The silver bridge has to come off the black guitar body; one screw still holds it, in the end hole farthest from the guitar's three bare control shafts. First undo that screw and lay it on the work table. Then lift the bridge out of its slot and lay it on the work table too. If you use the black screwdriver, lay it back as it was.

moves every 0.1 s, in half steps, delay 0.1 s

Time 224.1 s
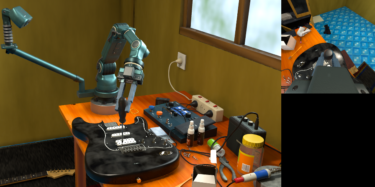C520 R491612520476573436406499534023

R498500503498552499500
hold
R499500502
hold
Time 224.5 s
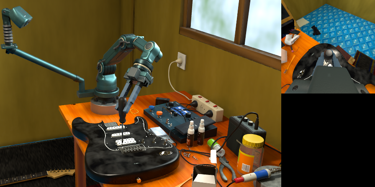C520 R490612520460573444419500559023

hold
hold
R499500502502500501500
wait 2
R500502500
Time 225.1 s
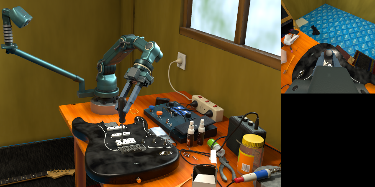C520 R490612521459573445419500559023

R500510500
R502516501500498500500
R504514501500480500500
R506512502500460500500
R508514503501440498500
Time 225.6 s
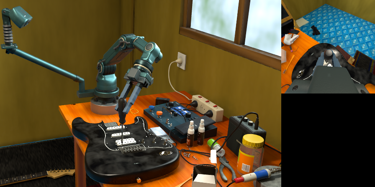C520 R491613521462572442416499555023

R506514506502426497500
R506514506504422498500
R504512508506424499500
R503512507506432499500
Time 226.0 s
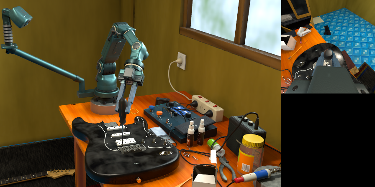C520 R491613521487571431402500518023

R501512506504442501500
R501512506504450501500
R501512506506456502500
R501512506505458503500
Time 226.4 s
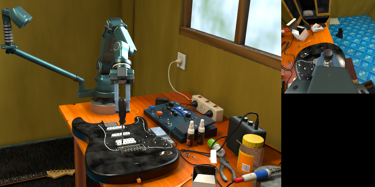C520 R492613521511571431401501486023

R501512506505456503500
R501512506505452503500
R501512506505446503500
R502512504505438503500
